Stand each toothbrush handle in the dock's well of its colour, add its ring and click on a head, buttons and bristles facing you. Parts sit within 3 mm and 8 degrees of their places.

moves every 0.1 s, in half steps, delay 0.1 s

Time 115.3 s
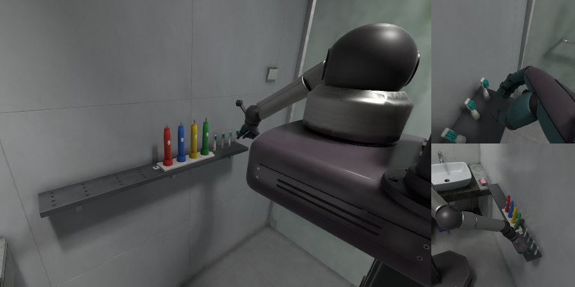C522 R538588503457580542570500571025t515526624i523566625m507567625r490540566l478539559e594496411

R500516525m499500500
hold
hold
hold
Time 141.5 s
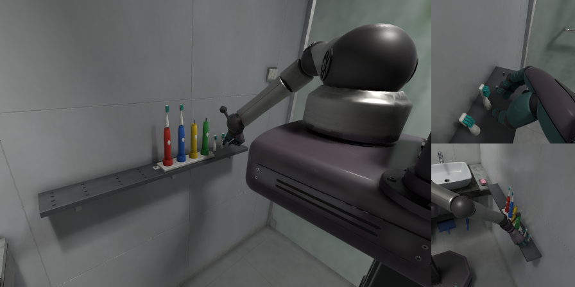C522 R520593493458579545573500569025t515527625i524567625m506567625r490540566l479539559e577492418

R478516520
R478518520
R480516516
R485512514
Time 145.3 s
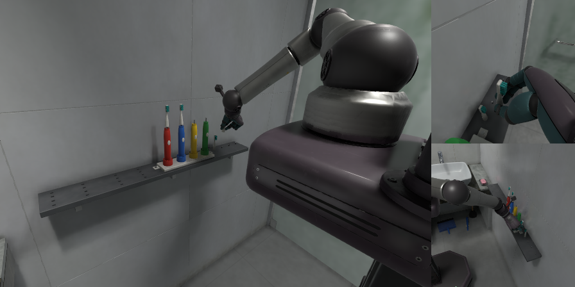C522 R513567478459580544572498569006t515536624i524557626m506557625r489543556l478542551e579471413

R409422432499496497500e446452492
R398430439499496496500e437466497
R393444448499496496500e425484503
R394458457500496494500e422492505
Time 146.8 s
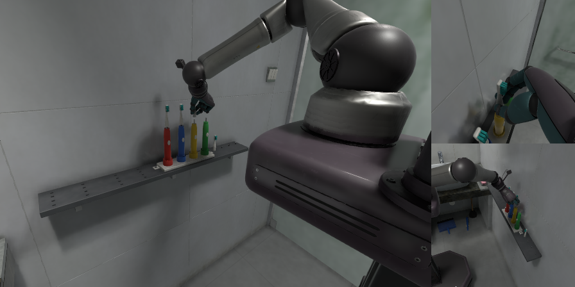C522 R481548461461582542568495573006t515536624i524557626m506557625r489543556l478542551e557460412

R503502499503498503500
R503506499503496503500
R503512497505496504500
R503516497503496503500
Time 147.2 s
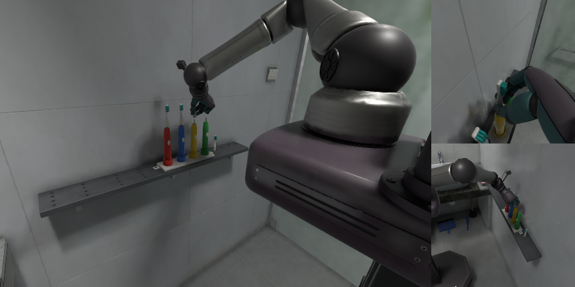C522 R481549461460581542567495574006t515536624i524557626m506557625r489543556l478542551e557461412

R503520497
R503520499
R503518499
R501514498
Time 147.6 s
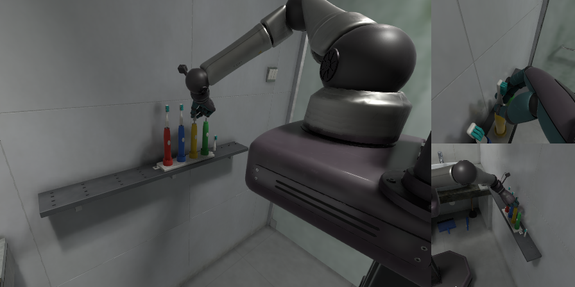C522 R481552461458580543566495575006t515536624i524557626m506557625r489543556l478542551e557463413

R501510498
hold
hold
hold
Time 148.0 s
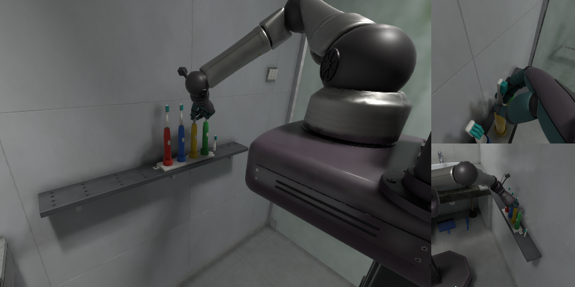C522 R481554461458580543566495575006t515536624i524558626m506557625r489543556l478542551e557464413

Rt500506498m500498499
R503498499t500502500i500498500m500499500
R501496498t500499500i500501500m500501500
R503494497t500497500i500503500m500503500
R513490486t500495500i500505500m500505500
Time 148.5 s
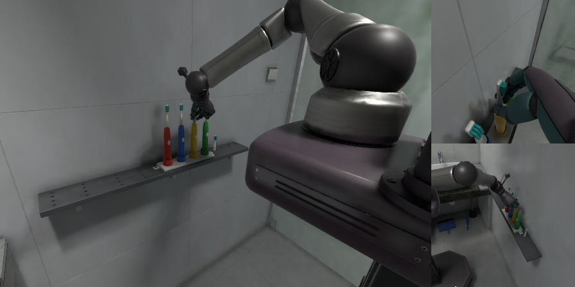C522 R481554461458580543566495575008t515535625i524558626m506558625r489543556l478542551e557464413

R528486476t500491500i500509500m500508500r500498504l501498504
R540488472t500494500i500507500m500507500l500499503e528486493
R544500477r500498507l501498505
R549522494499502502500r500500504l500500503
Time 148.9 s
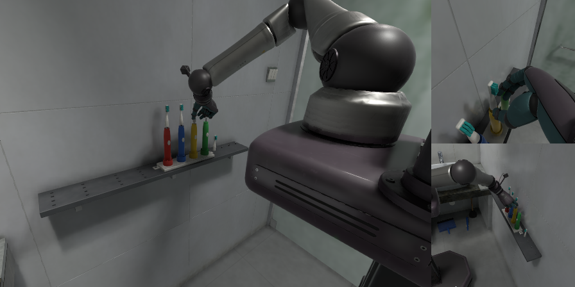C522 R484552458458580543566495575024t515527625i524566626m506565625r490541559l478540554e560461412

R554544510r500500504l500500503
R565568527499504504500i500499500l500500502
R572584538499506504500r500500502
R575596547499506504500r500500502l501500501e540566518
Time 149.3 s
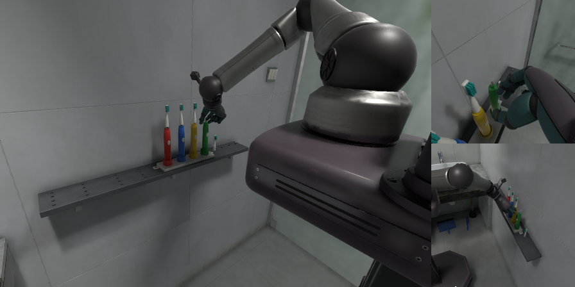C522 R493558458458580543567496574026t515526625i524567626m506567625r490541564l478540557e565464413

R570598554499506504500l501500501e536574519
R561600562499506504500r500499501e528578518
R550598568499506504500l500499501e517578517
R536592574499506504500e503580516
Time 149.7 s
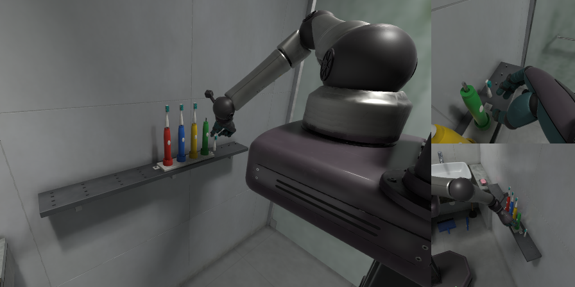C522 R505575468458579544570498571025t515526625i524567626m506567625r490541566l479540559e572475416

R522582576e493576514
R509562565501504503500
R500542549
R497520527
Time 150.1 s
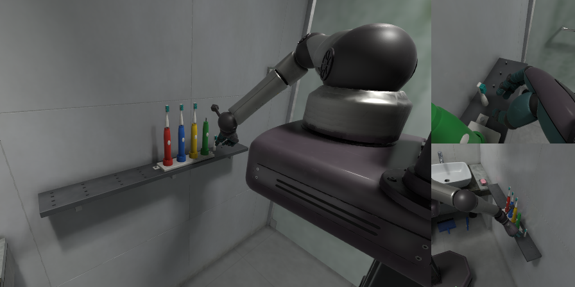C522 R510590481458579544572500569025t515526625i524567626m506567625r490540566l478539559e572488419

hold
hold
hold
hold
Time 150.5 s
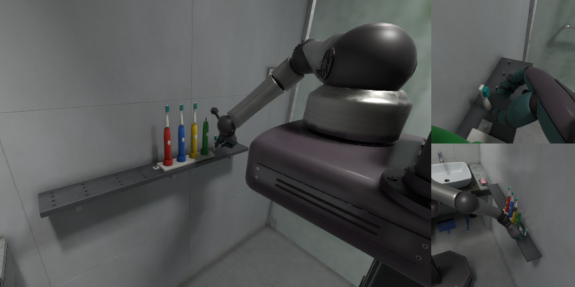C522 R510593485457579545573500569025t515526625i524567626m506567625r490540566l478539559e570491419

hold
R499498496
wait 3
R492504506
R485512514
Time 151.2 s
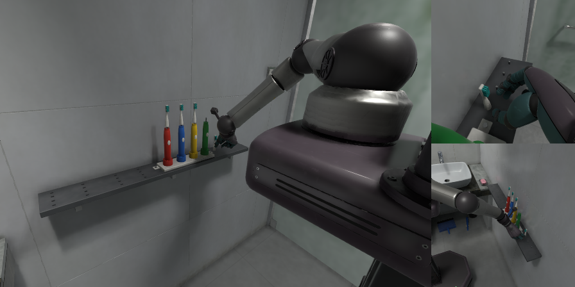C522 R510593484457578545573500569025t515526625i524567626m506567625r490540566l478539559e570491419

R478518520
R478518522
R481514519
R485512514
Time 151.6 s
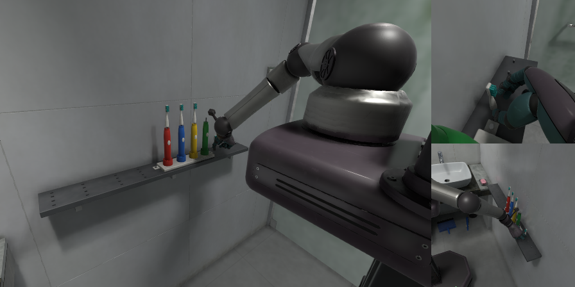C522 R507596488458579545573500569025t515526625i524567626m506567625r490540566l478539559e567494420

R493506508
hold
hold
R499498497
